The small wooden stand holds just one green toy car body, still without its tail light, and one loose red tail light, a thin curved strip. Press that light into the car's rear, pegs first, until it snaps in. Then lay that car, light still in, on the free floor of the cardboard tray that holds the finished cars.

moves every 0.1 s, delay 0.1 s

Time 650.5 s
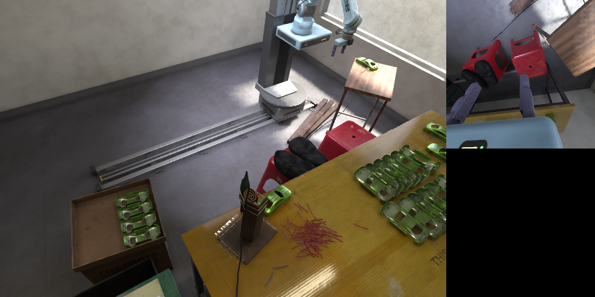C547 R688722661500600500586500550072e668623725

hold
R503501502500498500500
R508504506500494500500
R515508512500487500500
R523511518500479500500
R529514522500469500500
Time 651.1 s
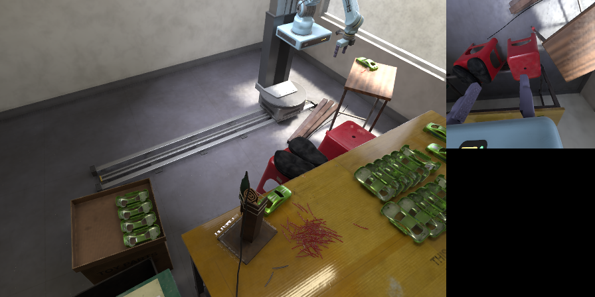C547 R696726667500600500571500570072e670623725

R533516525500460500500
R534517525500455500500
R534516523500453500500
R531514521500454500500
R531514521500453500500
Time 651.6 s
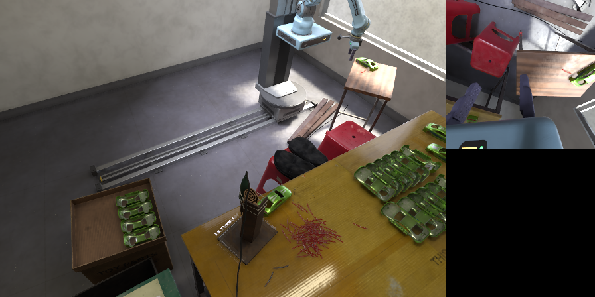C547 R712734679500600500503500600072e674626724

R530514520500453500500
R530514519500453500500
R530513519500454500500
R531513520500453500500
R533514521501453500500
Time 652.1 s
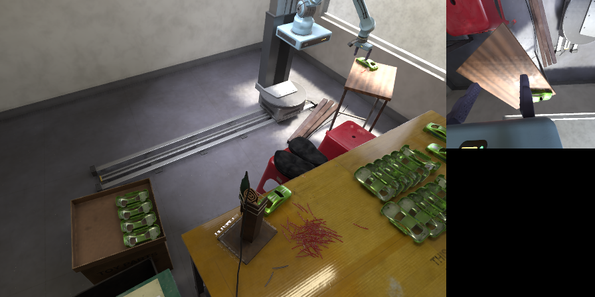C547 R729741690500600500424500566072e680631720

R534514522501453500500
R534517522500454499500
R535520524500453499500
R533524523500454500500
R532529522500454500500
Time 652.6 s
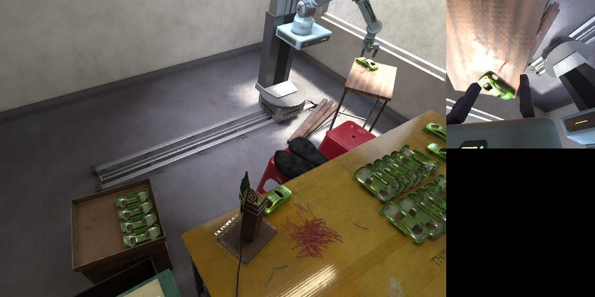C547 R749753704500600500403500475072e691642715

R527534519500458500500
R520538514500467500500
R513536510500479500500
R507531505
R504523503
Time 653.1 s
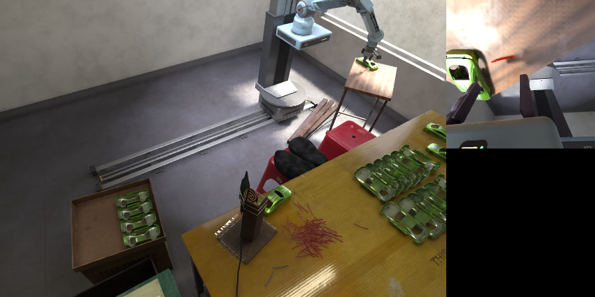C547 R757771710499600500422500437072e703657712

R502516502500500499500
R501508501
R500503500500500500500
hold
hold
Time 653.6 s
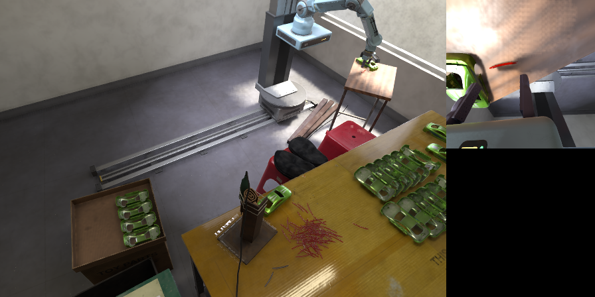C547 R757774710500600500423500437072e705660711

hold
hold
hold
R501505498500499500500
R503512496
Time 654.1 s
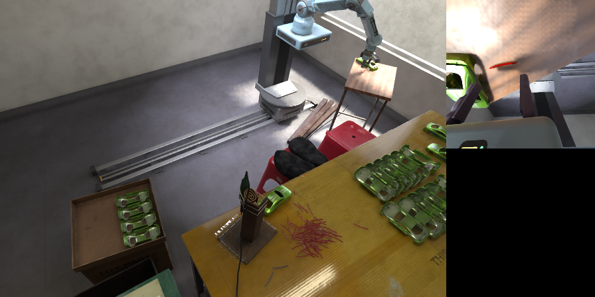C547 R757775710500600500423500436072e705661711

R504519495500498500500
R503522495500497500500
R502518497
R501512499
R500505500
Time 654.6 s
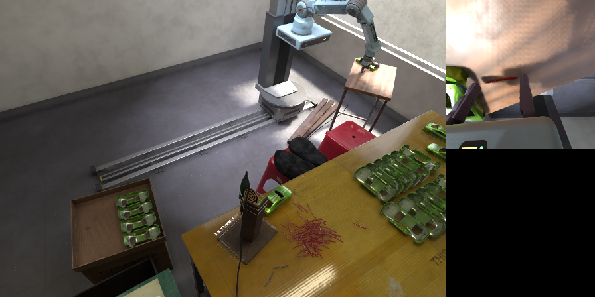C547 R759784708500600500425500434072e708669710

R500502500
hold
hold
R500501500
R500503500
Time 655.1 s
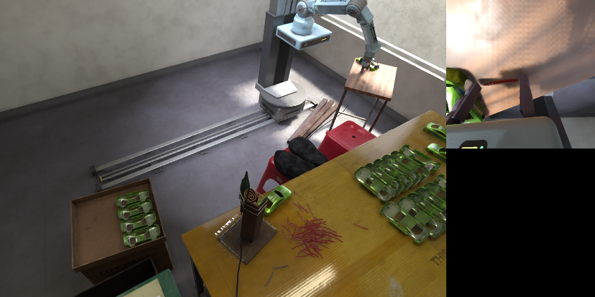C547 R759785708500600500425500434072e708669710

R500504500
R500504500
R500503500
R500503500
R500504500
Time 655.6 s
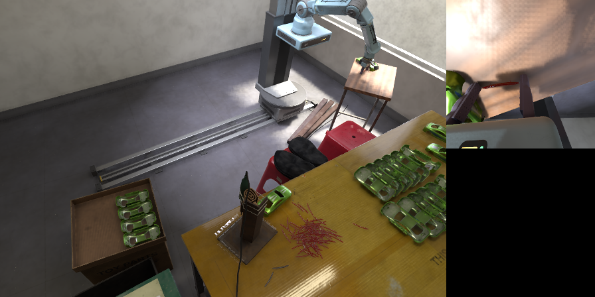C547 R759787708500600500425500434072e709670709

R500504500
R500500500
hold
hold
hold
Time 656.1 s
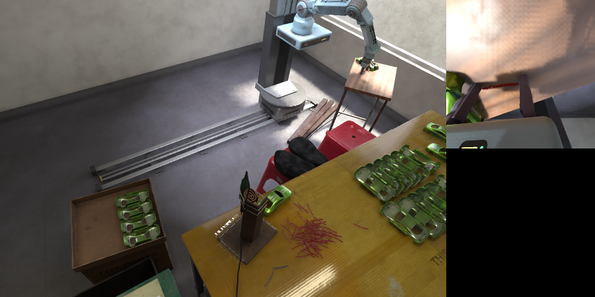C547 R759787708500600500425500434072e709671709

hold
hold
R500498501500500500497
R501497502500501500500
R501497502
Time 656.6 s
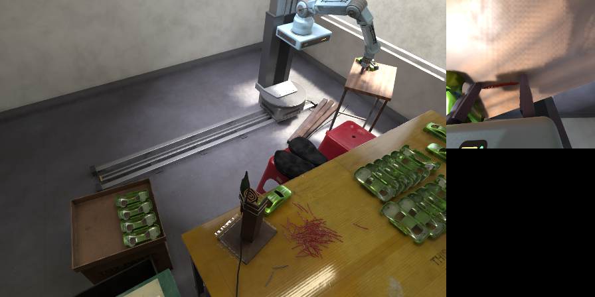C547 R759786709500600500425500434069e709670710

hold
hold
R500500500500500500487
hold
hold
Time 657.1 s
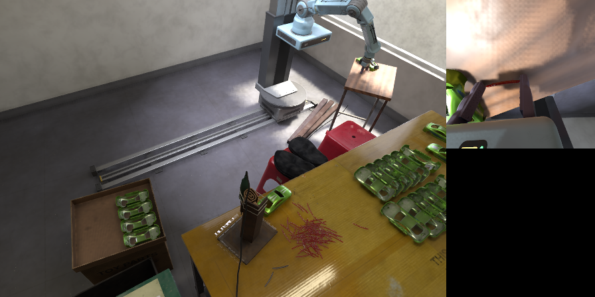C547 R759786709500600500424500435064e709670710

hold
hold
R500500500500500500490
hold
hold
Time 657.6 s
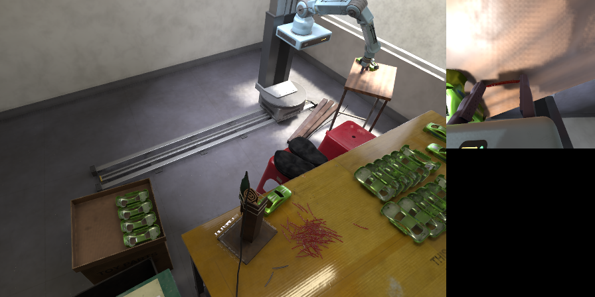C547 R759786709500600500424500435063e709670710

R500495500
R500489500
R500482500500501500500
R501475501500502500500
R506467504500506500500
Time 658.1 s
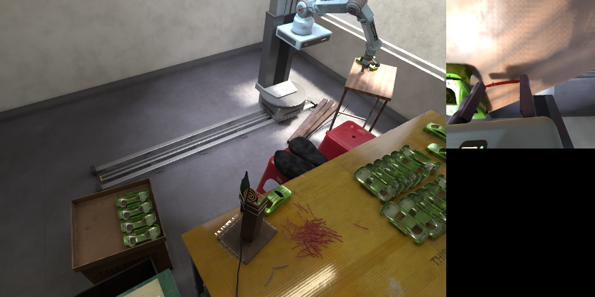C547 R759779709500600500423500436063e707664711

R513462506500509500500
R527469509500511500500
R537481511500511500500
R540496512500510501500
R534506510500508500500
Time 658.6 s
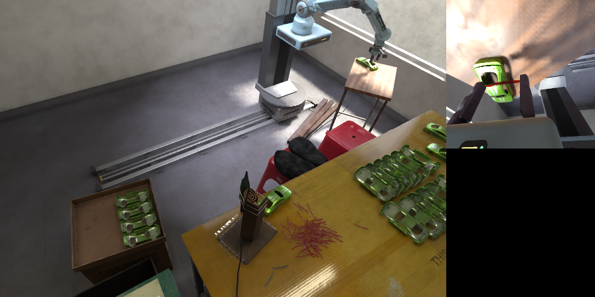C547 R774766714500600500413500451063e713660718

R523514506500506500500
R511518503500504500500
R504516501
R501510500
R500504500
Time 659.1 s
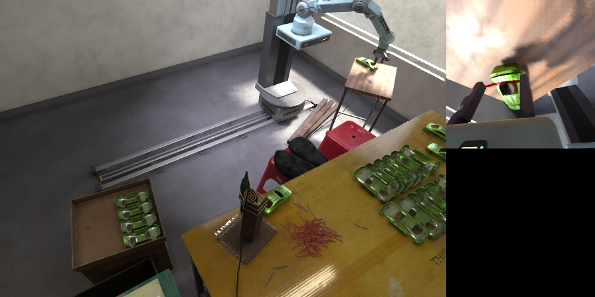C547 R780773716500600500410500457063e720667720

hold
hold
hold
hold
hold
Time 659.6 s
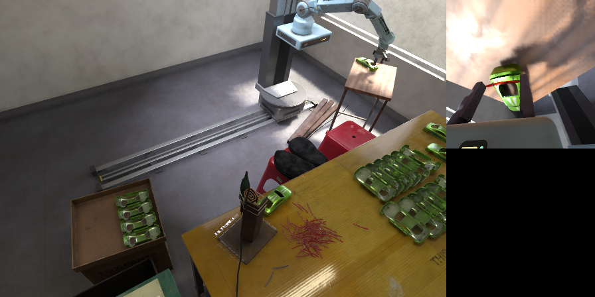C547 R780773716500600500410500457063e720667720

hold
R500502501
R501504501
R501505500
R501505500500501500500
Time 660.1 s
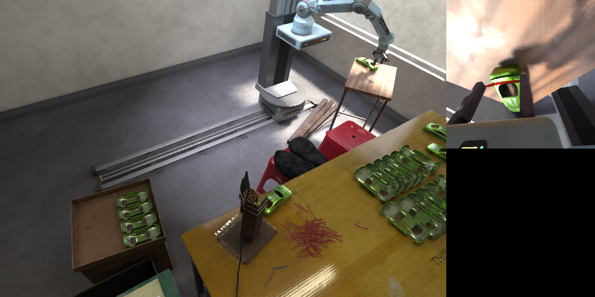C547 R781775716500600500410500457063e720668720

R501505500
R501505500
R500505500
R500505501
R501505501500501500500
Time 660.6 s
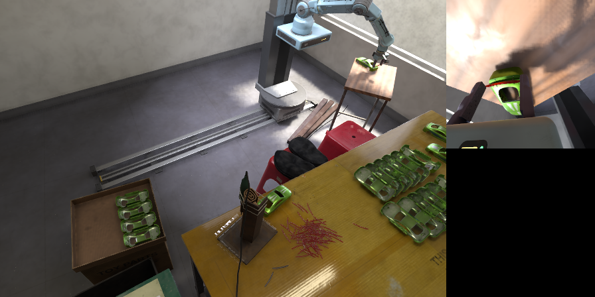C547 R781777716500600500409500458063e721670720

R501505501
R500505501
R500503501
R500502502
R500502502
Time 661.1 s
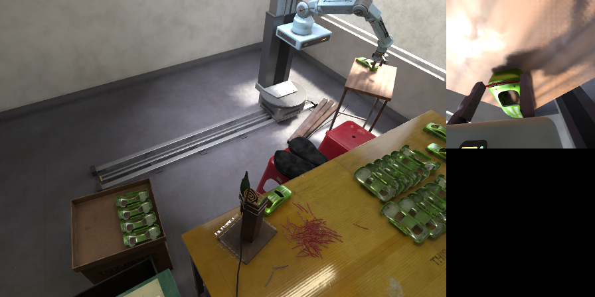C547 R781779717500600500409500458063e722672720

R500502502
R500502502
R500500500
R500500499
hold
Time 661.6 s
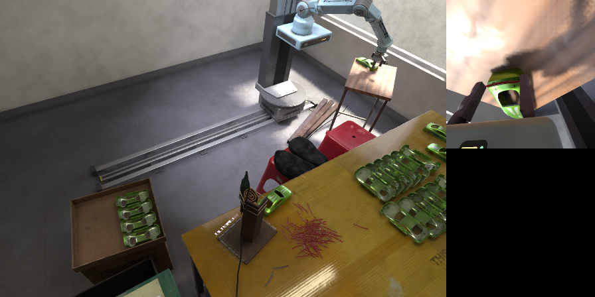C547 R781780717500600500409500458063e722672720

hold
hold
hold
hold
R499501501
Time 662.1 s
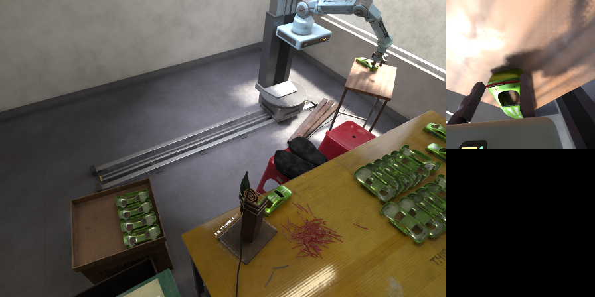C547 R781780717500600500409500458063e722672720

hold
R499501501
R499501500
hold
R498501500
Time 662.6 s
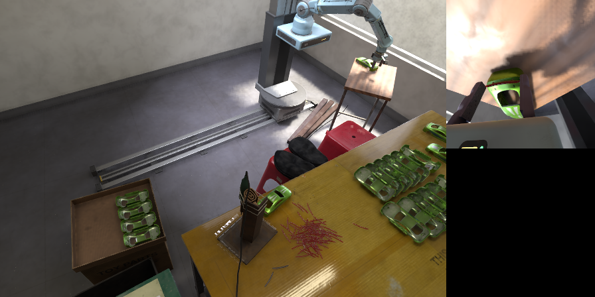C547 R781780717500600500409500458063e722672720

hold
hold
R499501500
hold
R499502500
